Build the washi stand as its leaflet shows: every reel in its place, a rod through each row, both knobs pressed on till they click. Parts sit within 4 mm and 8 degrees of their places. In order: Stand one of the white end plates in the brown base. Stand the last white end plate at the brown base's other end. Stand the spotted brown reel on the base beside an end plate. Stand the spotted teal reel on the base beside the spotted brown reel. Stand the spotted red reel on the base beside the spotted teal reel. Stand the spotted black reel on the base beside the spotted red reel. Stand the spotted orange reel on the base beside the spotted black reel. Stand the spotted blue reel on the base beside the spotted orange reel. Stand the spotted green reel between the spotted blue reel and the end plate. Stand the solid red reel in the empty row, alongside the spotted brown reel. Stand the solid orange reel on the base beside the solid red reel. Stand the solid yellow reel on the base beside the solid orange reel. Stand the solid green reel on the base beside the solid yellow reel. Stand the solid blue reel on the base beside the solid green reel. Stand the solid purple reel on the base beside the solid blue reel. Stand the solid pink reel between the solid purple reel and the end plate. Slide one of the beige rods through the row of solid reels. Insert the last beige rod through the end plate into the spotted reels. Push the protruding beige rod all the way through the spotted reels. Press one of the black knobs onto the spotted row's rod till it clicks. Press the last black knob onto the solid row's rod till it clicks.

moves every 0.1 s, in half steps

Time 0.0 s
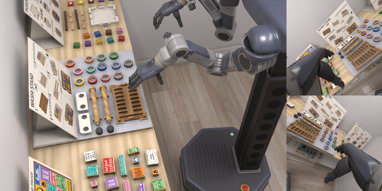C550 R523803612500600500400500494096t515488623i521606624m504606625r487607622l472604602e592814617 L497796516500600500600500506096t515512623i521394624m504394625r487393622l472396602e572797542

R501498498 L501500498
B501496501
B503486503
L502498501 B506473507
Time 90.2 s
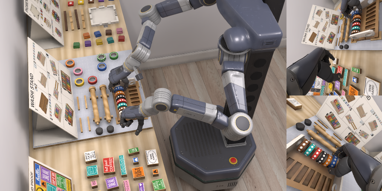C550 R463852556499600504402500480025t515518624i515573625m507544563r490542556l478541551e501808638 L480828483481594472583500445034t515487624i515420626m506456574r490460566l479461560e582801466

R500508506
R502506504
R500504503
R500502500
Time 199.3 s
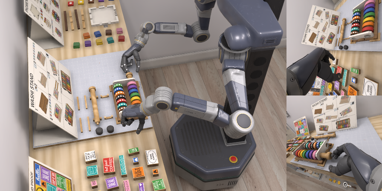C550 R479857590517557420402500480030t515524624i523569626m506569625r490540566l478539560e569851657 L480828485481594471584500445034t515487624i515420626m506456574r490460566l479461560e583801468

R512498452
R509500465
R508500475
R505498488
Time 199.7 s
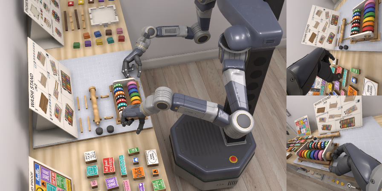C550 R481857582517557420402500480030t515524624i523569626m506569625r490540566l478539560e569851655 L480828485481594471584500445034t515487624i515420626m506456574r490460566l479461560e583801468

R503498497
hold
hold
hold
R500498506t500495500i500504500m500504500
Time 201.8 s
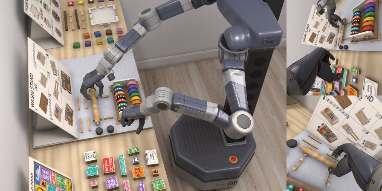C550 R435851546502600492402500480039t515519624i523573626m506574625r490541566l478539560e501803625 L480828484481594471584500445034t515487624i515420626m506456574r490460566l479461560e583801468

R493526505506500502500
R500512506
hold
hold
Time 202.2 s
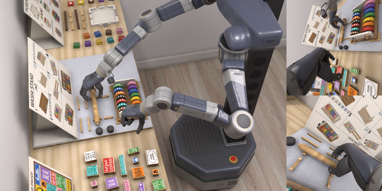C550 R434853546501600493402500480039t515519624i523573626m506574625r490541566l478539560e502803623 L480828485481594471584500445034t515487624i515420626m506456574r490460566l479461560e583801468

hold
hold
R502510504t500503500i500496500m500497500
R500520506t500506500i500493500m500495500
R500524506m500495500
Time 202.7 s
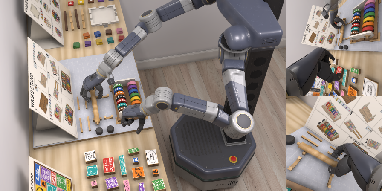C550 R434856546501600493402500480034t515522624i523570626m506572625r490541566l478539560e502804622 L480828485481594471584500445034t515487624i515420626m506456574r490460566l479461560e583801468

R502520504t500505500i500493499m500495500
R503512503t500504500i500493499m500495500
Rt500504500i500494500m500495500
Rt500502500i501500500m500495500
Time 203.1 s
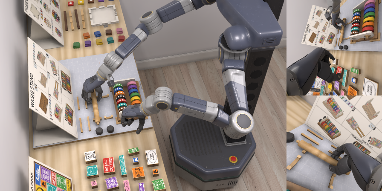C550 R434859547501600493402500480023t515527625i523563626m506565625r490541566l478539560e503805622 L480828485481594471584500445034t515487624i515420626m506456574r490460566l479461560e583801468

Rt500499500i500501500m500495500
Rm500495500
Rt501506499i499496499m500498499
Rt501514497i499492498m500497498r500500498l501500498
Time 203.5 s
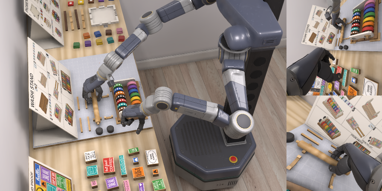C550 R434859547501600493402500480022t515526625i523563625m506562626r490541566l478539560e503805622 L480828485481594471584500445034t515487624i515420626m506456574r490460566l479461560e583801468

Rt502520494i499490497m499494496r500500497
Rl501501497
Ri499490497m499492497r500500497
R500494503m500492497r500500497l501500497
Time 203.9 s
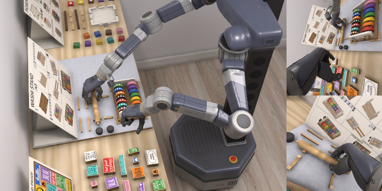C550 R434859547501600493402500480019t515529624i524562625m506562625r490541563l479540557e503805622 L480828485481594471584500445034t515487624i515420626m506456574r490460566l479461560e583801468

R499482507l500500498
R500466518498500499500r500500497l500500498
R502448549t502517495l500500498e484492555
R503442582497500500500e482500588
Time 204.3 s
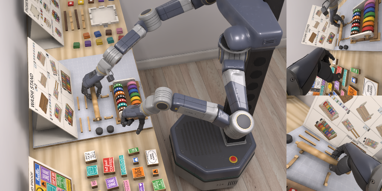C550 R434852551502600493402500480019t515529624i524562625m507562625r490540560l479540554e501804628 L480828484481594472584500445034t515487624i515420626m506456574r490460566l479461560e583801468

R508462613496500499500r500501497l500501498e495518610
R516488631e511534618
R520500636e527538616
R524504634r500501499l500501499e538536609
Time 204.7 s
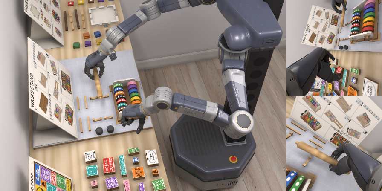C550 R436847578501600491402500480019t515529624i524562625m507562625r490541557l478541552e503811654 L480828485481594471584500445034t515487624i515420626m506456574r490460566l479461560e583801468

R531508633e550536604
R542514626498500499500e562540596
R557522608r500501499e574544583
R570530582e575544563
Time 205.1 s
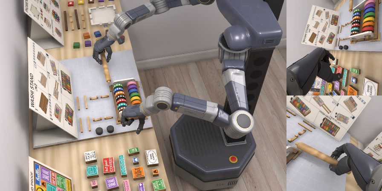C550 R445850605501599490402499480018t515529624i524562625m507562625r490542556l478542551e517820676 L480828485481594472584500445034t515487624i515420626m506456574r490460566l479461560e583801468

R555528537
R531522501500500497500
R515514489
hold
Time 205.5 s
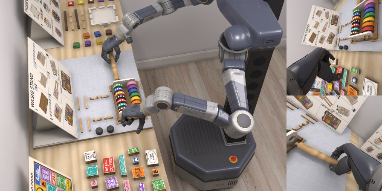C550 R452855608502599490402500480018t515529624i524562625m507562625r490543556l478542551e524825679 L480828485481594471584500445034t515487624i515420626m506456574r490460566l479461560e583801468

hold
hold
hold
hold
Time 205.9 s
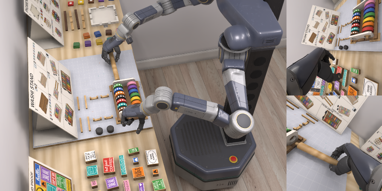C550 R453855608503599490402500480018t515529624i524562625m507562625r490543556l478542551e524825679 L480828485481594471584500445034t515487624i515420626m506456574r490460566l479461560e583801468

hold
R500498500497504500500
R498498499494506500500
R502498491494504500500
R505498485
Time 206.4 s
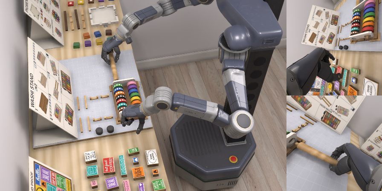C550 R452855607502599487401500483018t515529624i524562625m507562625r490543556l478542551e524826679 L480828485481594471584500445034t515487624i515420626m506456574r490460566l479461560e583801468

R507498480
R507500477
R506500478
R504498483
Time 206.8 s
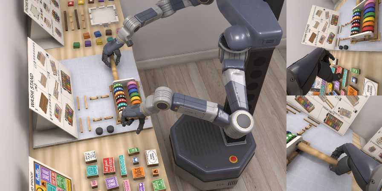C550 R453856602502599487401500483018t515529624i524562625m507562625r490543556l478542551e523826676 L480828485481594471584500445034t515487624i515420626m506456574r490460566l479461560e583801468

R504498490
hold
hold
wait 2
R506498487
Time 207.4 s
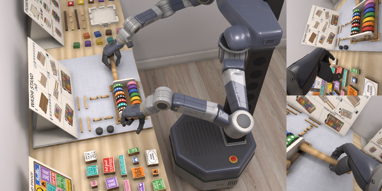C550 R454855601502599487401500483018t515529624i524562625m507562625r490543556l478542551e522826675 L480828485481594471584500445034t515487624i515420626m506456574r490460566l479461560e583801468

R509498468t503517495i498489496
R513498445e474492469
R515498431e467488458
R517498425e467490450
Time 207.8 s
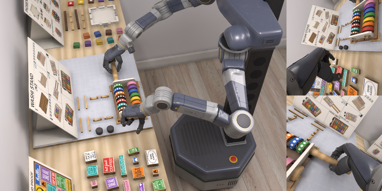C550 R456856589502599487401500483018t515528624i524561625m506562625r490543556l478542551e517825669 L480828485481594471584500445034t515487624i515420626m506456574r490460566l479461560e583801468

R517498425e469490447
R514498441
R512496462500500500500
R506498484
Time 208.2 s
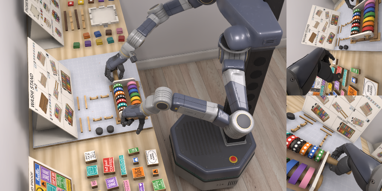C550 R459855576502599487401500483018t515528624i524561625m506562625r490543556l478542551e512823659 L480828484481594471584500445034t515487624i515420626m506456574r490460566l479461560e583801468

hold
R502498501
hold
Rt502513497i498492498m500495498 L500500503i500501500
Rt501504499i499497499m500498499 L494506510499500502500t500494499i500506499r500500499
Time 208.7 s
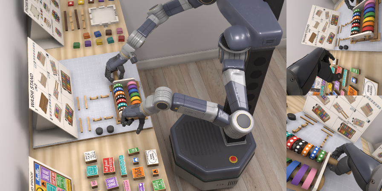C550 R459855575502599487401500483018t515528624i524562625m507562625r490543556l478542551e512823658 L480828485481594471584500445034t515487624i515420626m506456574r490460566l479461560e583801468

R502498504t500499500i500501500m500501500 L482518521495498503500t500498500i500502500r499500500
R500496506t500498500i501502500m500502500 L464534538490488505500t500493499i501507499r500500499l500500499
R500492506t500497500i500503500m500504500 L447550555489480506500t500501500i500498500r500500501l500499500
R501482508t500496500i500504500m500504500 L434560567486490509500
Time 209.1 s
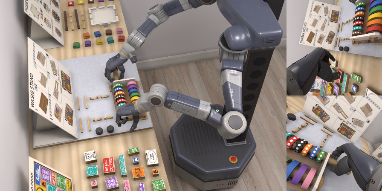C550 R459855576502599487401500483024t515526624i524564625m507564625r490543556l478542551e512823659 L472836492481592465588499452026t515482624i515426625m506456574r490460565l479461559e575804470

R498472514497500500500t500498500i500505500m500505500r500499502l500500501 L431568570485504511500l500500501
R498468533484500497500i500504500r500499504 L438568565485520511500e444524525
R501470554470500492500t500501500l501498505 L447562558486532509500e458516521
R502484571455498490500r500499506l500499503 L469546539492524506500e474516517
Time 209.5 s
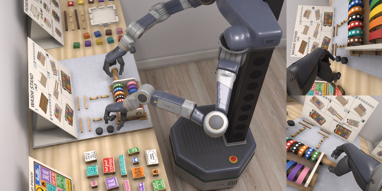C550 R458848582505597475401501483030t515524624i524569625m507569625r490542559l478541553e516825666 L458850505470586458581500442031t515485624i515422625m506456574r490460566l479461560e563810475

R501498578445496490500l501498505 L486532519496512505500
R501506578440498490500r500499505l501499504 L496514507
R501510575440498490500r500500502l501499504 L500504503
R502524562445498490500r500500502l500500502e583540505 L503500500500500500500
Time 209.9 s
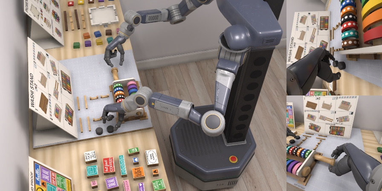C550 R459849597513577437402500481030t515524624i524569625m507569625r490540565l479539559e539838676 L456855508467585459578500438031t515485624i515422625m506456574r490460566l479461560e561812477

R503538545454498492500e562532490
R503542524468498494500e540524482
R503534505483500498500e519514484
R504518498e507506492
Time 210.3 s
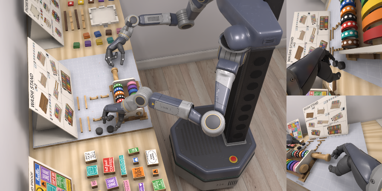C550 R459856603516558420402499480030t515524624i524569625m507569625r490540566l479539560e549843673 L456855508467585458578500438031t515485624i515422625m506456574r490460566l479461560e562812477

hold
hold
hold
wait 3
R504500498 L501498498
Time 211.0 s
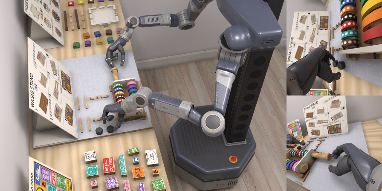C550 R459857603516558420402500480030t515524624i524569625m507569625r490540566l479539560e550844673 L456855508467585459578500438031t515485624i515422625m506456574r490460566l479461560e561812477

R504500498498500499500
hold
R502498501
hold
R501498498 L502502501t500496500i500504500
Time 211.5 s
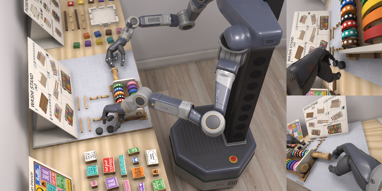C550 R459857602516557419402500480030t515524624i524569625m507569625r490540566l479539560e550844672 L456855507467585459578500438031t515485624i515422625m506456574r490460566l479461560e562812476

R504498490502500501500 L502512501t500495500i500505500
R506498481 L503520503t500495500
R508500467 L503522503t500496500i500504500
R510500455 L503520500t500497500i500504500
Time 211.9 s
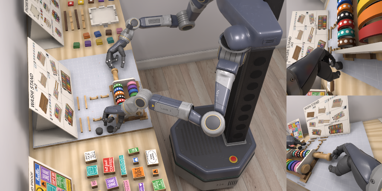C550 R460857598516558420402500480030t515524624i524569625m507569625r490540566l479539560e549844671 L456859508467585458578500438023t515479624i515427625m506456574r490460566l479461560e562814477

R513500442 L503512500t500497500i500504500
R515498434 Lt500497500i500504500
R514498441 Lt500497500i500504500
R511498454e487496494 L502496501t500497500i500504500
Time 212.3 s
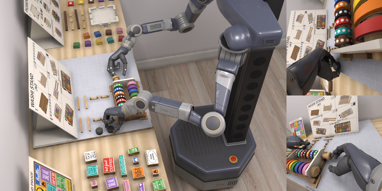C550 R462857585516558420402500480030t515524624i524569625m507569625r490540566l479539560e548845668 L456860507467585459578500438018t515476624i515431625m506456574r490460566l479461560e562815478

R509498465 L502484501503498500500t499500500i500499500
R508498475 L504470501510494498500t500495499i501506499r500500499l500500499
R506500487 L510464501525488493500t501489498i502512497m500500497r500500497l501500497
L514466499540480487500t502484496i502517495
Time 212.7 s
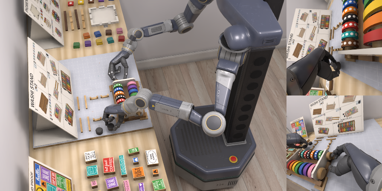C550 R464857579516558420402500480030t515524624i524569625m507569625r490540566l479539560e546845667 L457856508471589465581504442016t515475624i516433625m506456573r490460565l479461559e563813477

L515472497553476485500m500500497r500500497l501499497e508496494
L518478497556474485500t502483496i502516496m500500497r500500497l501500497
L520486499557472483500m500500497r500500497
L520494499557472483500m500500497r500500497l500500498
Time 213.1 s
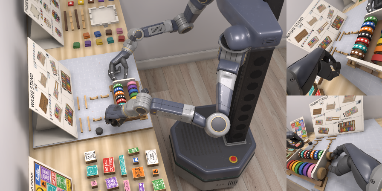C550 R464857579516558420402500480030t515524624i524569625m507569625r490540566l479539560e546845667 L461851508486599501592513463015t515474624i516433625m507456569r490460561l480461555e566815477

R502498501 L521500497557472483500i502516495m500500497r500500497l500500498
L521502497557472483500e522528514
L523502498557474483500m500500497r500499497l500499498e524528515
L523504498556474485500e525532519
